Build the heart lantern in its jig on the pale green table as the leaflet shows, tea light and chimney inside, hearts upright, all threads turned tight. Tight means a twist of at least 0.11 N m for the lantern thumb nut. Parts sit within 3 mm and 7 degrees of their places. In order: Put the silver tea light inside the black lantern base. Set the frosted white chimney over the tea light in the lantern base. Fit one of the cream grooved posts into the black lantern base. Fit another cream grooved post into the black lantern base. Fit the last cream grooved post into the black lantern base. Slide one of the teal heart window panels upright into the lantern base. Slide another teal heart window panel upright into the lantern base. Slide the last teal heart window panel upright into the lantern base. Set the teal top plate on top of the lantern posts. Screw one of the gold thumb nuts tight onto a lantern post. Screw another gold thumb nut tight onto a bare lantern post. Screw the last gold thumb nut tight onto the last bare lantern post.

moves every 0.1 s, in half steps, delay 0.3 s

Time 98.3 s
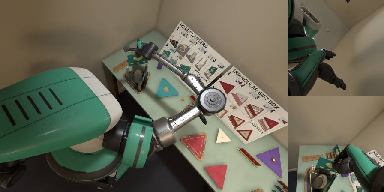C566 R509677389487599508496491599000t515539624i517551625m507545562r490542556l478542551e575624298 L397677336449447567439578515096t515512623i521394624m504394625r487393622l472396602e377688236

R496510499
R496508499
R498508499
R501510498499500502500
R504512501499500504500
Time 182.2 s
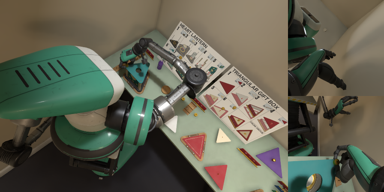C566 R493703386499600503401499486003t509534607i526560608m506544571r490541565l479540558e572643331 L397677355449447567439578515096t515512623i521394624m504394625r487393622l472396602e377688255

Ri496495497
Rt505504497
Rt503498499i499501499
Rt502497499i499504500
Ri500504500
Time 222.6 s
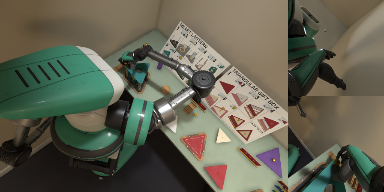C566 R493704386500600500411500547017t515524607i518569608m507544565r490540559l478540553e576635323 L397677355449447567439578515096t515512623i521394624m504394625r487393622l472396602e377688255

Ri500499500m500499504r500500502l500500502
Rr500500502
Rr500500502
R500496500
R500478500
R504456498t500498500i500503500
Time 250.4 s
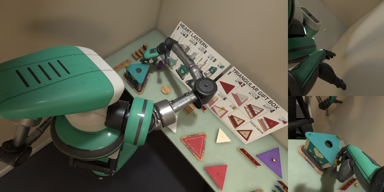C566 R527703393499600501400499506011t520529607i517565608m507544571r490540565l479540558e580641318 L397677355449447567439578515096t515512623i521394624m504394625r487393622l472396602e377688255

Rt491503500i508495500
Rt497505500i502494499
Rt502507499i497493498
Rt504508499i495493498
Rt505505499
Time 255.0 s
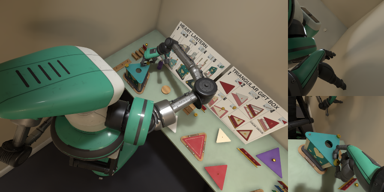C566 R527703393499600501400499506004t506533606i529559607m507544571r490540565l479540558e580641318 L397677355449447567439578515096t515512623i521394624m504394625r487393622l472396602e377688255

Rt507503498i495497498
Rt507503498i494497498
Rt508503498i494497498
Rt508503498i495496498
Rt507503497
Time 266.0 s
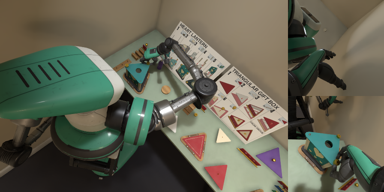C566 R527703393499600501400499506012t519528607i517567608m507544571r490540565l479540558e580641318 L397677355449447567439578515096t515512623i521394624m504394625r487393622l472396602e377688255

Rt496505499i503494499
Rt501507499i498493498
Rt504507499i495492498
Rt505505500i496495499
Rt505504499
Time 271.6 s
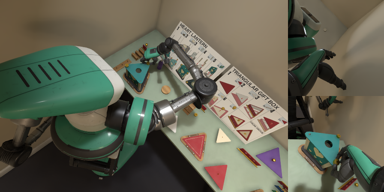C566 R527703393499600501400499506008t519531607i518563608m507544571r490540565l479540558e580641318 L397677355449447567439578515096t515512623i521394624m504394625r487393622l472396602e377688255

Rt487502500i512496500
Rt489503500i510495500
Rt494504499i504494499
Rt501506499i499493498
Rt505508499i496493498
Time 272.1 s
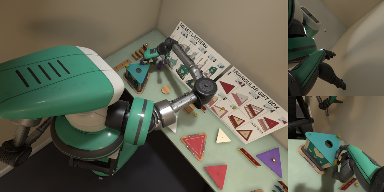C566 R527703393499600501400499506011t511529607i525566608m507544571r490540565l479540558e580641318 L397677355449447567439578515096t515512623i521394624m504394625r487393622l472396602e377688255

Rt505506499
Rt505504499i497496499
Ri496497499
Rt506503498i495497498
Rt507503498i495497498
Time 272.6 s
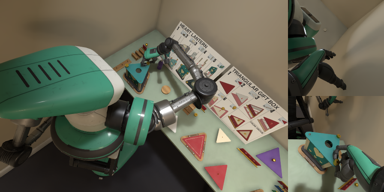C566 R527703393499600501400499506002t508534607i528558608m507544571r490540565l479540558e580641318 L397677355449447567439578515096t515512623i521394624m504394625r487393622l472396602e377688255

Rt508503498i495497498
Rt508503498i495496498
Rt508503497i495495497
hold
Rt504498499i498499499
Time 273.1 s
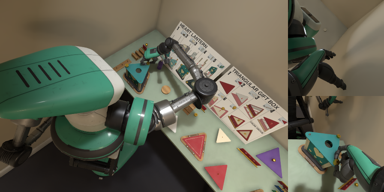C566 R527703393499600501400499506005t512533607i524562609m507544571r490540565l479540558e580641318 L397677355449447567439578515096t515512623i521394624m504394625r487393622l472396602e377688255

Rt502497499i499502499
Rt502496500i500504500
Rt498498500i501503500
Rt493499500i506501500
Rt488502500i511498500
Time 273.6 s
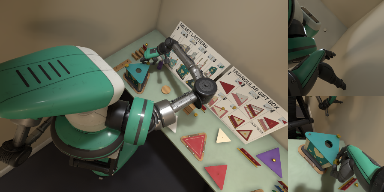C566 R527703393499600501400499506009t519530607i518564608m507544571r490540565l479540558e580641318 L397677355449447567439578515096t515512623i521394624m504394625r487393622l472396602e377688255

Rt487503500i511496500
Rt492504500i507495500
Rt498505499i501494499
Rt504507499i497492498
Rt505507499i496493498
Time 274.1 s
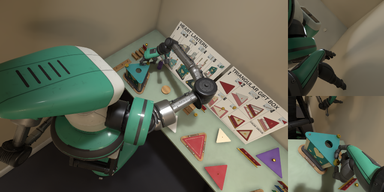C566 R527703393499600501400499506010t509529607i528565608m507544571r490540565l479540558e580641318 L397677355449447567439578515096t515512623i521394624m504394625r487393622l472396602e377688255

Rt505505499
Rt505503499i496497499
Rt506503498
Rt507503498i495497498
Rt507503498i494497498
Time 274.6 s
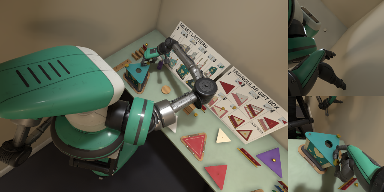C566 R527703393499600501400499506002t508534607i528558608m507544571r490540565l479540558e580641318 L397677355449447567439578515096t515512623i521394624m504394625r487393622l472396602e377688255

Rt508503498
Rt508503497i495496497
hold
Rt505504497i498494497
Rt503498499i499501499
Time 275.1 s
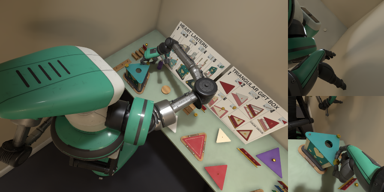C566 R527703393499600501400499506006t514532608i521563609m507544571r490540565l479540558e580641318 L397677355449447567439578515096t515512623i521394624m504394625r487393622l472396602e377688255

Rt502496500i499503500
Rt501497500i500504500
Rt495498500i504502500
Rt490500500i509499500
Rt486502500i512496500
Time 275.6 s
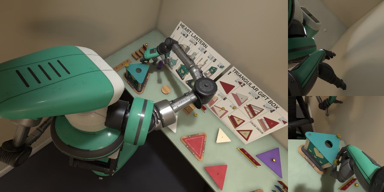C566 R527703393499600501400499506011t520529607i518565608m507544571r490540565l479540558e580641318 L397677355449447567439578515096t515512623i521394624m504394625r487393622l472396602e377688255

Rt490504500i509495500
Rt496505499i503494499
Rt502507499i498493498
Rt504507499i495493498
Rt505505499
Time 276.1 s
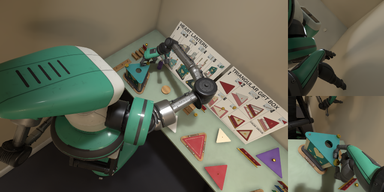C566 R527703393499600501400499506008t506530607i530562608m507544571r490540565l479540558e580641318 L397677355449447567439578515096t515512623i521394624m504394625r487393622l472396602e377688255

hold
Rt505503498i496497498
Rt506503498i496497498
Rt507503498i495497498
Rt508502498i495497498
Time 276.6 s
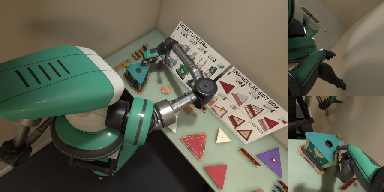C566 R527703393499600501400499506003t508534607i527559608m507544571r490540565l479540558e580641318 L397677355449447567439578515096t515512623i521394624m504394625r487393622l472396602e377688255

Rt508503498i495496498
Rt508503498i496495498
hold
Rt503498499i498500499
Rt502497499i499503499
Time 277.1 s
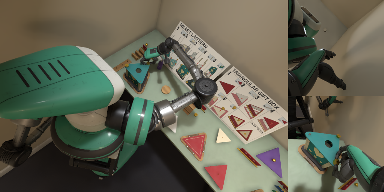C566 R527703393499600501400499506007t515532607i520563609m507544571r490540565l479540558e580641318 L397677355449447567439578515096t515512623i521394624m504394625r487393622l472396602e377688255

Rt501497499i499504499
Rt498498500i502503500
Rt492500500i507500500
Rt488502500i512497500
Rt488503500i511495500
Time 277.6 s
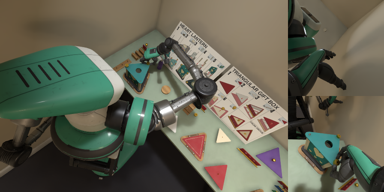C566 R527703393499600501400499506012t519528606i517566608m507544571r490540565l479540558e580641318 L397677355449447567439578515096t515512623i521394624m504394625r487393622l472396602e377688255

Rt493504500i505495500
Rt499506499i499494499
Rt504507499i496493498
Rt505506499i496494498
Rt505504499
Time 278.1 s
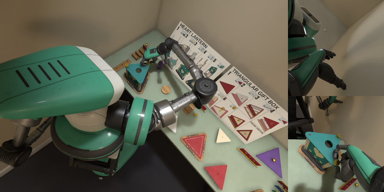C566 R527703393499600501400499506007t505531607i530562608m507544571r490540565l479540558e580641318 L397677355449447567439578515096t515512623i521394624m504394625r487393622l472396602e377688255

Rt505503499i497496499
Rt506503498i496497498
Rt507503498i495497498
Rt508503498i495497498
Rt508503498i495496498
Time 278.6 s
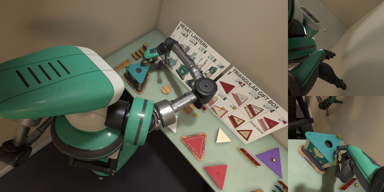C566 R527703393499600501400499506003t508533607i527559608m507544571r490540565l479540558e580641318 L397677355449447567439578515096t515512623i521394624m504394625r487393622l472396602e377688255

Rt508503497i495495497
hold
Rt504499499i498499499
Rt502498499i499501499
Rt502496499i500504499
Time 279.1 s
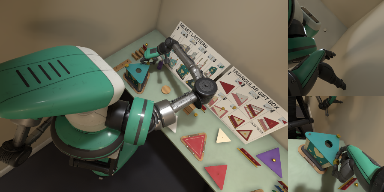C566 R527703393499600501400499506007t517532607i519563609m507544571r490540565l479540558e580641318 L397677355449447567439578515096t515512623i521394624m504394625r487393622l472396602e377688255

Rt500497500
Rt494499500i505502500
Rt489501500i510498500
Rt486503500i512495500
Rt491503500i508495500
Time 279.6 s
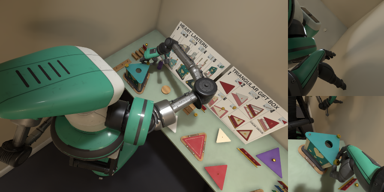C566 R527703393499600501400499506013t519528606i518567607m507544571r490540565l479540558e580641318 L397677355449447567439578515096t515512623i521394624m504394625r487393622l472396602e377688255

Rt497505500i502494500
Rt503507499i497493499
Rt505508499i496493498
Rt505505499i496495498
hold
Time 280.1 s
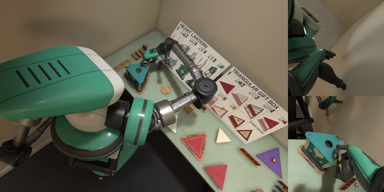C566 R527703393499600501400499506005t506532607i530560608m507544571r490540565l479540558e580641318 L397677355449447567439578515096t515512623i521394624m504394625r487393622l472396602e377688255

Rt506503498i496497498
Rt506503498i495497498
Rt508503498i495497498
Rt508502498i495497498
Rt508503498i495496498
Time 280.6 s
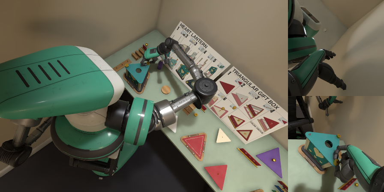C566 R527703393499600501400499506003t509534607i527559608m507544571r490540565l479540558e580641318 L397677355449447567439578515096t515512623i521394624m504394625r487393622l472396602e377688255

Rt507503497
Rt506504497
Rt503498499i498500499
Rt502497499i499503499
Rt501497499i499504499
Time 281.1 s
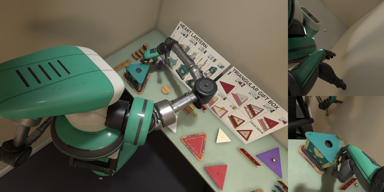C566 R527703393499600501400499506007t517531607i519563609m507544571r490540565l479540558e580641318 L397677355449447567439578515096t515512623i521394624m504394625r487393622l472396602e377688255

Rt496498500i503503500
Rt491500500i508500500
Rt487502500i512497500
Rt488503500i510496500
Rt494504500i504494500
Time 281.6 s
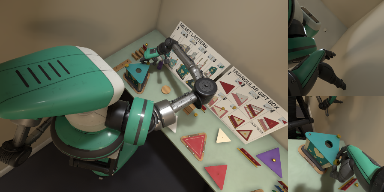C566 R527703393499600501400499506013t518528606i519567608m507544571r490540565l479540558e580641318 L397677355449447567439578515096t515512623i521394624m504394625r487393622l472396602e377688255

Rt501506500i499493499
Rt505508499i496492498
Rt505506499i496494498
Rt505504499
Ri496497498
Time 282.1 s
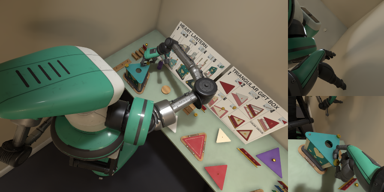C566 R527703393499600501400499506004t506533607i529559608m507544571r490540565l479540558e580641318 L397677355449447567439578515096t515512623i521394624m504394625r487393622l472396602e377688255

Rt506503498i496497498
Rt507503498i495497498
Rt508503498i495497498
Rt508503498i494496498
Rt508503497
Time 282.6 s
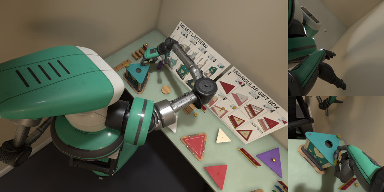C566 R527703393499600501400499506004t509533607i526560608m507544571r490540565l479540558e580641318 L397677355449447567439578515096t515512623i521394624m504394625r487393622l472396602e377688255

hold
Rt503498499i498499499
Rt503497499i499502499
Rt502497499i499504499
Rt499498499i501503499
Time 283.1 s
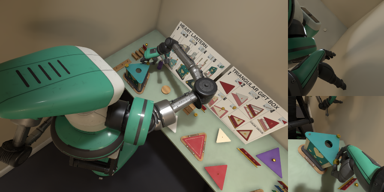C566 R527703393499600501400499506007t518531607i519563609m507544571r490540565l479540558e580641318 L397677355449447567439578515096t515512623i521394624m504394625r487393622l472396602e377688255

Rt493499500i506501500
Rt488501500i511498500
Rt487503500i512496500
Rt492504500i507495500
Rt498505500i501494499
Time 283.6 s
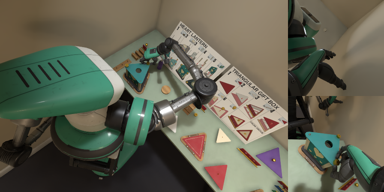C566 R527703393499600501400499506012t516528606i521566608m507544571r490540565l479540558e580641318 L397677355449447567439578515096t515512623i521394624m504394625r487393622l472396602e377688255

R500500500t503507499i496493498
Rt505507499i496493498
Rt505505499i497495499
Rt505503499i497496499
Rt506503498i496497498
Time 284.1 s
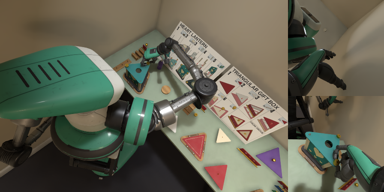C566 R527703393499600501400499506003t507534606i528559607m507544571r490540565l479540558e580641318 L397677355449447567439578515096t515512623i521394624m504394625r487393622l472396602e377688255

Rt507503498i495497498
Rt507503498i494497498
Rt508502498i494497498
Rt508503498i495496498
Rt507503498i496495498
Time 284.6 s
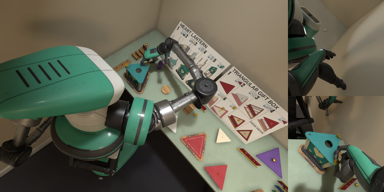C566 R527703393499600501400499506004t511533607i526561608m507544571r490540565l479540558e580641318 L397677355449447567439578515096t515512623i521394624m504394625r487393622l472396602e377688255

hold
Rt503498499i499501499
Rt502497499i499504499
Rt500497499
Rt495498500i504502500
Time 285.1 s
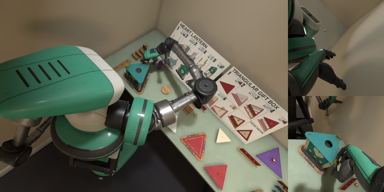C566 R527703393499600501400499506008t518531607i518563608m507544571r490540565l479540558e580641318 L397677355449447567439578515096t515512623i521394624m504394625r487393622l472396602e377688255

Rt490500500i510499500
Rt487502500i512496500
Rt490504500i509495500
Rt496505500i503494500
Rt502507499i498493499
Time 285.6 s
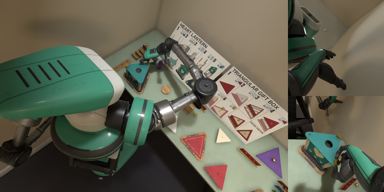C566 R527703393499600501400499506012t513528607i524566608m507544571r490540565l479540558e580641318 L397677355449447567439578515096t515512623i521394624m504394625r487393622l472396602e377688255

Rt505507499i496493498
Rt505505499i496495498
hold
Rt505503498i496497498
Rt506503498i495497498
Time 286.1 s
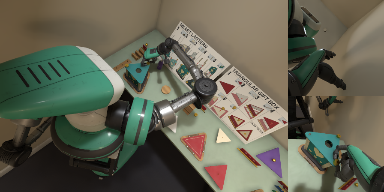C566 R527703393499600501400499506002t507534607i529558608m507544571r490540565l479540558e580641318 L397677355449447567439578515096t515512623i521394624m504394625r487393622l472396602e377688255

Rt507503498
Rt508502498i495497498
Rt508503498i495496498
Rt508503498i495495498
hold
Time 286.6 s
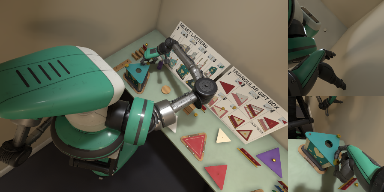C566 R527703393499600501400499506005t511533607i524561608m507544571r490540565l479540558e580641318 L397677355449447567439578515096t515512623i521394624m504394625r487393622l472396602e377688255

Rt503498499i498500499
Rt502497499i499503499
Rt501497499i499504499
Rt497498500i502503500
Rt492500500i507500500
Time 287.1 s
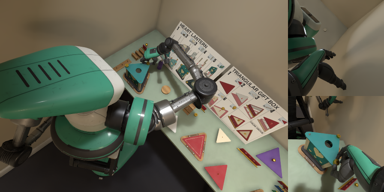C566 R527703393499600501400499506009t519530607i518563609m507544571r490540565l479540558e580641318 L397677355449447567439578515096t515512623i521394624m504394625r487393622l472396602e377688255

Rt488502500i512497500
Rt488503500i511495500
Rt493504500i506495500
Rt500506500i500494499
Rt504507499i496493498
